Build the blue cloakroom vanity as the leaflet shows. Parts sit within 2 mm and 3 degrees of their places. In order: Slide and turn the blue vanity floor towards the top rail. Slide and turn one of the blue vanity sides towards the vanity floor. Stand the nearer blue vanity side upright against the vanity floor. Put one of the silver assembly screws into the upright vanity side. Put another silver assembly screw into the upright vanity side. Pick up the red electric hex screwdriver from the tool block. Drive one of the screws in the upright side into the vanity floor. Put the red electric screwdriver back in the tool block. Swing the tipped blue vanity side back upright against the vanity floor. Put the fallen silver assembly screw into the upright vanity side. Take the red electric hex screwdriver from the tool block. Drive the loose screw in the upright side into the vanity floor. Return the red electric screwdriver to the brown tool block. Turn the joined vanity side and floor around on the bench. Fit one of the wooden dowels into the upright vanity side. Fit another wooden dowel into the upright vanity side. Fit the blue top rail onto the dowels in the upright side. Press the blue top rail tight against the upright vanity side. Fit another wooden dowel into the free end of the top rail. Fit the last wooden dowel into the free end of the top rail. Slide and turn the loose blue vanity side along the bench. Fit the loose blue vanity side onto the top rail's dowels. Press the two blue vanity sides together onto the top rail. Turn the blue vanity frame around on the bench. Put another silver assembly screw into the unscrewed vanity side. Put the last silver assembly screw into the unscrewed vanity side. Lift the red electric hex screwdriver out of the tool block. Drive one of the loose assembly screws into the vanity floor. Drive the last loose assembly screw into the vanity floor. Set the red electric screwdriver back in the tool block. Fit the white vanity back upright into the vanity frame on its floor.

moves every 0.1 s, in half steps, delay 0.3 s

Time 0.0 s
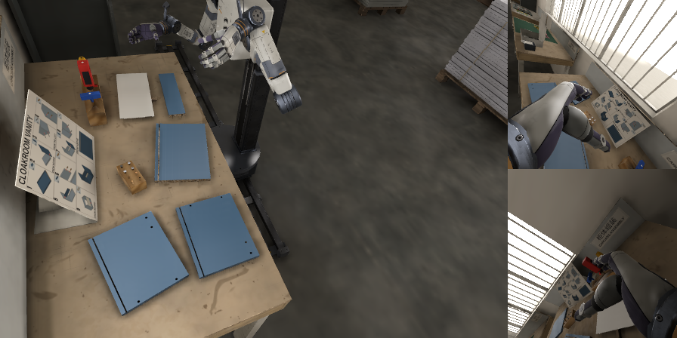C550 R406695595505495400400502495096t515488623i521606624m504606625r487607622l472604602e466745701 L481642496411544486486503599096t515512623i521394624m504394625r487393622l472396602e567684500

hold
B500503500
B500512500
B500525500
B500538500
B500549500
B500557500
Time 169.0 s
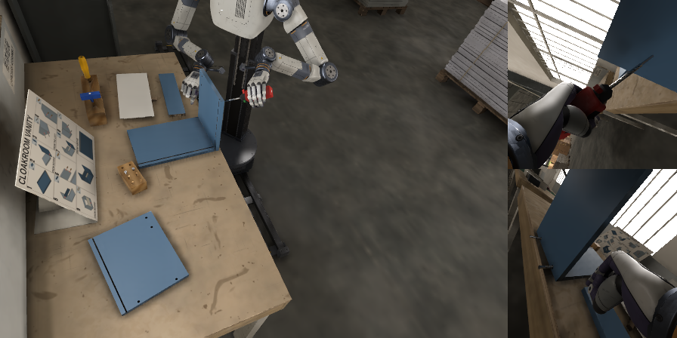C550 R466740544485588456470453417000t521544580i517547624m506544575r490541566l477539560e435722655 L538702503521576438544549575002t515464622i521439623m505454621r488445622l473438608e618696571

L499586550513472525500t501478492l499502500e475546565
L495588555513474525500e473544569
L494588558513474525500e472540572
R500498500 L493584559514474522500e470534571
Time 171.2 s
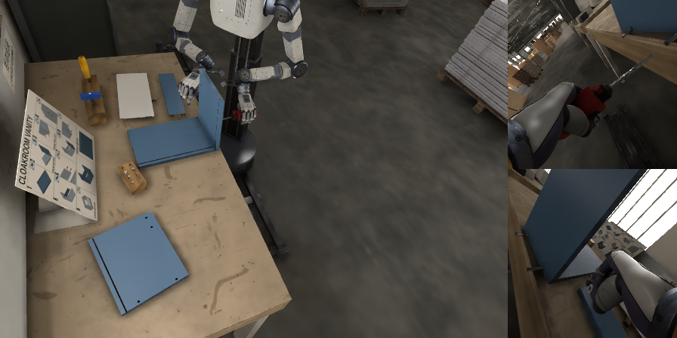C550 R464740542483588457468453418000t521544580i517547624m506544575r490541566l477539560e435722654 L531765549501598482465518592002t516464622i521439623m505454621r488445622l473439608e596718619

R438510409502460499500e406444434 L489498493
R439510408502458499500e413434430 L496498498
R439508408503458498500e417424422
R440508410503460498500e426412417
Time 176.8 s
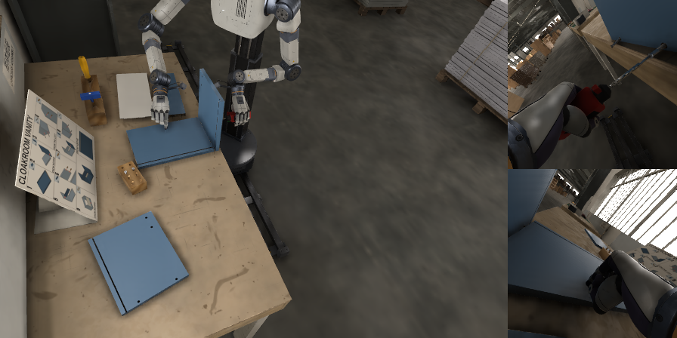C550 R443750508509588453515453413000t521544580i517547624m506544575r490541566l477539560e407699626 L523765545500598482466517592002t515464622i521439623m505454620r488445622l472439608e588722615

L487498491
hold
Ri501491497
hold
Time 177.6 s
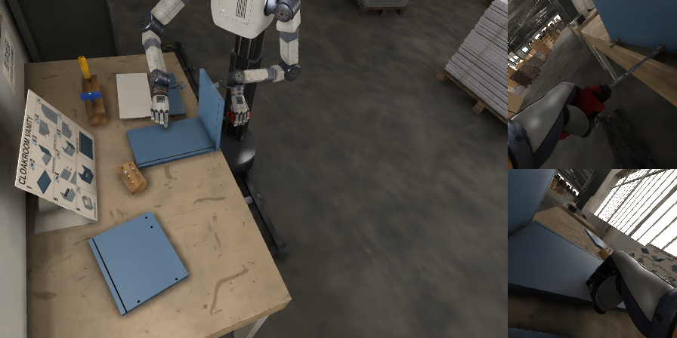C550 R443750508509588453515453413000t521544580i517547624m506544575r490541566l477539560e407699626 L522765544500598482466517593002t515464622i521439623m505454620r488445622l472439608e587722615

L486498490
Ri501492497 L484498489
L484498489
L484498489
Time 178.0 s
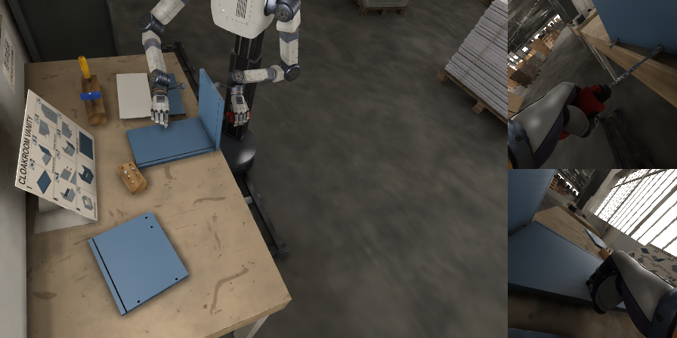C550 R443750508508588454515453413000t521544580i517547624m506544575r490541566l477539560e407699626 L522765544500598482466517593002t515464622i521439623m505454620r488445622l472439608e587722615

Ri501492497 L485498488
Ri500493497 L485498488
L484498489
hold
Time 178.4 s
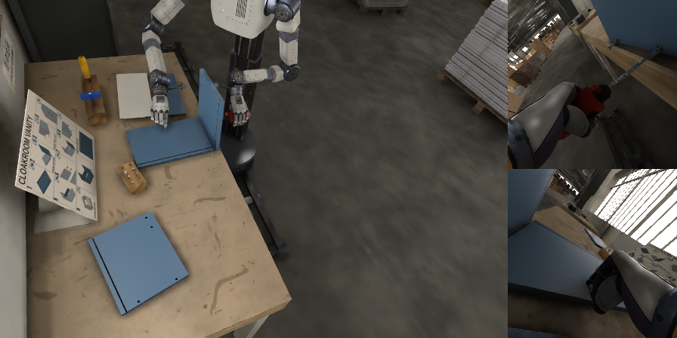C550 R442750508508588454515453413000t521544580i517548624m506544575r490541566l477539560e407699626 L521765544500598482466517593002t515464622i521439623m505454620r488445622l472439608e586723614

hold
hold
L486498490
L486498490t504479492m500501500l503503499
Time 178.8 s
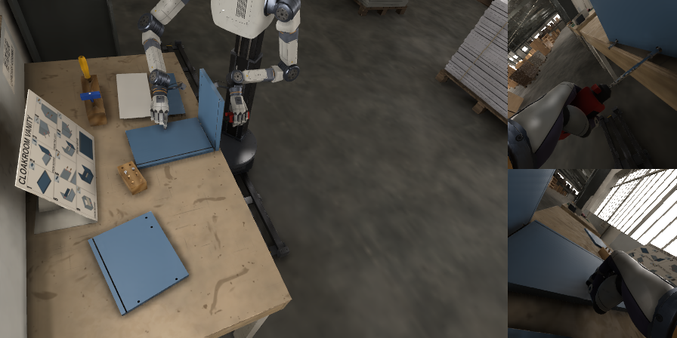C550 R442750508508588454515453413000t521544580i517547624m506544575r490541566l477539560e407699626 L521765544500598482466517593002t515464622i521439623m505454620r488445622l472439608e586723614

Ri500494497 L486498490
L484498489
Ll503502500
hold
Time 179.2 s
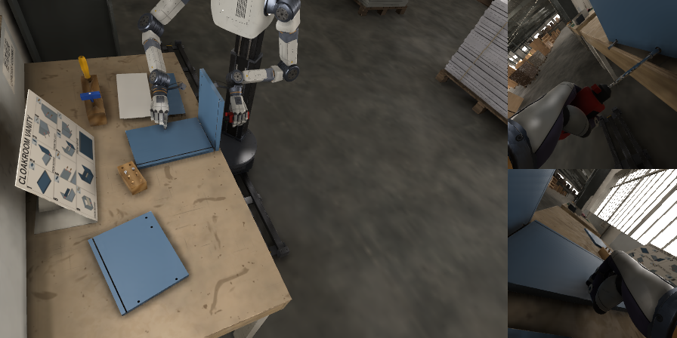C550 R442750508508588454515453413000t521544580i517547624m506544575r490541566l477539560e407699626 L521765544500598482466517593002t515464622i521439623m505454621r488445622l473438608e585723614

Ri500495498 L484496489
hold
Ri499496498 L484496489
Ri499496498 L484498489
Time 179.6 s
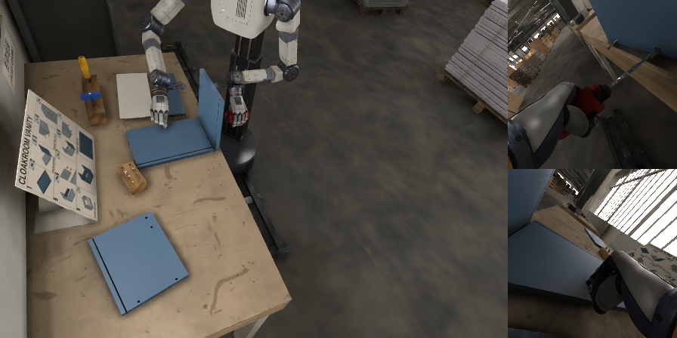C550 R442750508508588454515453413000t521544580i517547624m506544575r490541566l477539560e407699626 L520765543500598482466516593002t515463622i521439623m505454621r488445622l473437609e585723614

Ri499497498 L484498489
Ri499498499
hold
Ri498499499
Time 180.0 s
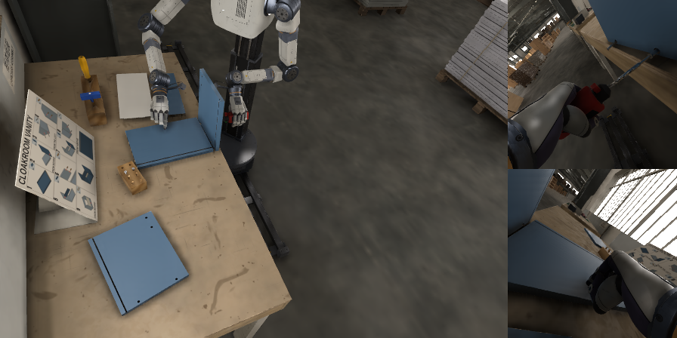C550 R442750508508588454515453413000t521544580i517548624m506544575r490541566l477539560e407699626 L520765543500598483466516593002t515463622i521439623m505454621r488445622l472437609e585723614

hold
Ri498499499 Lt504481493m500502498l503503499
Ri498499499
Ri498500499
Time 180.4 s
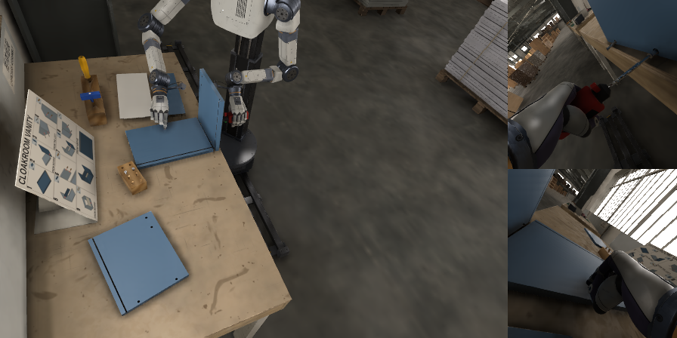C550 R442750508508588454515453413000t521544580i517549625m506544575r490541566l477539560e407699626 L520765543500598483466516593001t516463621i521439623m505454621r488445622l473437609e584723614

Lm500501500
Ri498500500 L488498489
Ri498501500 L486498490
hold
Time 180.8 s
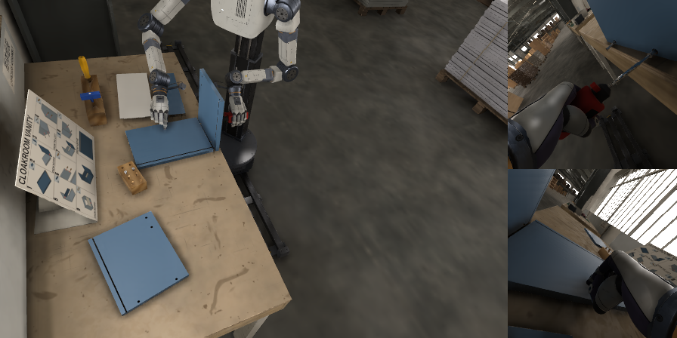C550 R442750508508588454515453413000t521544580i517549625m506544575r490541566l477539560e407699626 L519765543500599483466516593001t516463622i521439623m505454620r488445622l473438608e584723614

Ri498499499 L486498490
Ri499497498 L487498487
hold
Ri499498499
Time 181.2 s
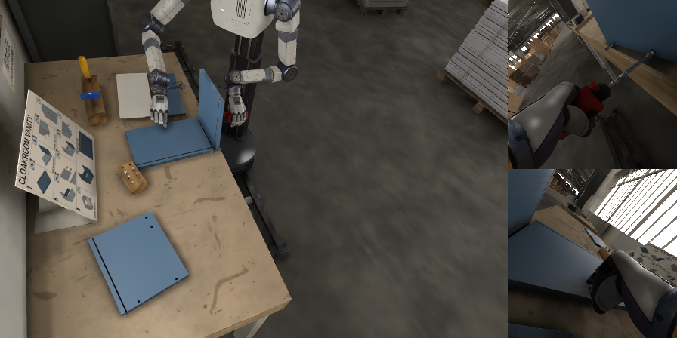C550 R442750508508588454515453413000t521544580i517551625m506544575r490541566l477539560e407699626 L519765543500599483466516593001t517463621i521439623m505454620r488445622l474438608e584723614

L486496490
hold
L486498490
Lt502481493l501502500
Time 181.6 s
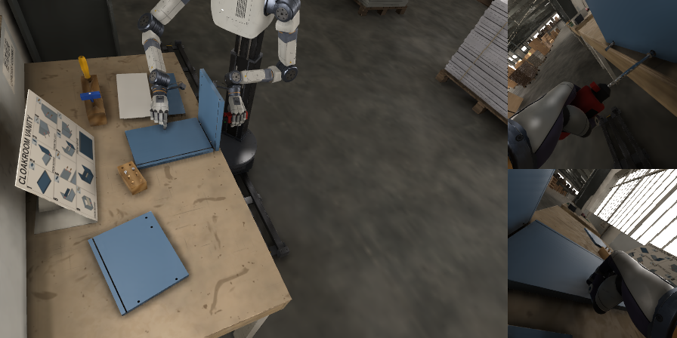C550 R442750508508588454515453413000t521544580i517550625m506544575r490541566l477539560e407699626 L519765543500599483466516593001t517463621i521440623m505454620r488445622l474438608e583724613

L488498489
hold
Ri498499499
hold
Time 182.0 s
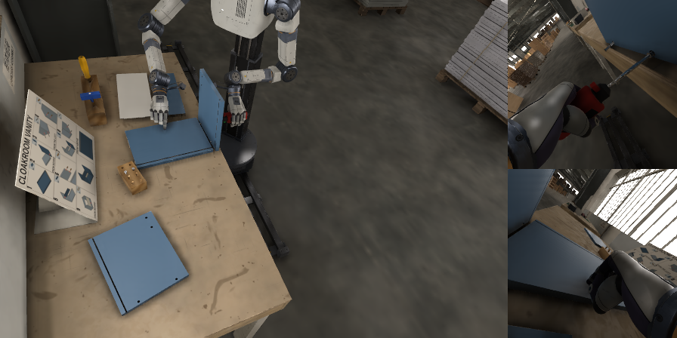C550 R442750508508588453515453413000t521544580i517550625m506544575r490541566l477539560e407699626 L518765543500599483466516593001t516463621i521440623m505454620r488445622l473438608e583724613

hold
hold
L486496490
Ri498499499
L485498488
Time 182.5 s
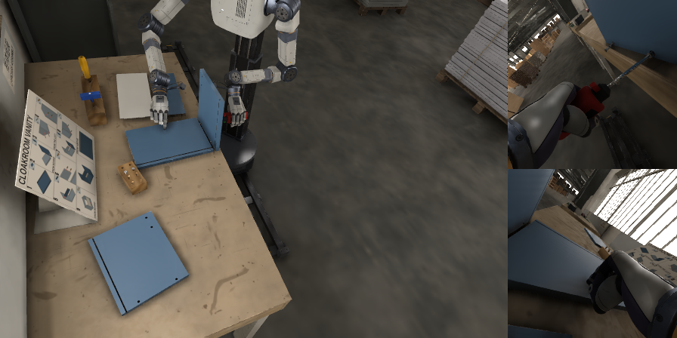C550 R442750508508588453515453413000t521544580i517550625m506544575r490541566l477539560e407699626 L518765543500598483466516593001t516463621i521440623m505454620r488445622l473438609e583724613

Ri498499499 L485498488
hold
hold
L486496490l501503499
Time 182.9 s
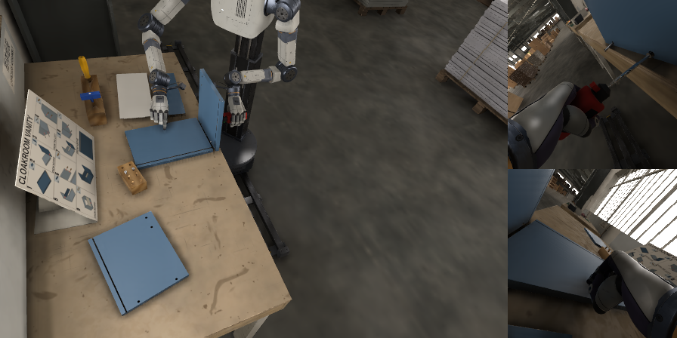C550 R441750508508588454515453413000t521544580i517551625m506544575r490541566l477539560e407699626 L518765542500599483466516593001t516463622i521440623m505455620r488445622l473438609e583724613

hold
L488498489
L488498489t501481494
hold
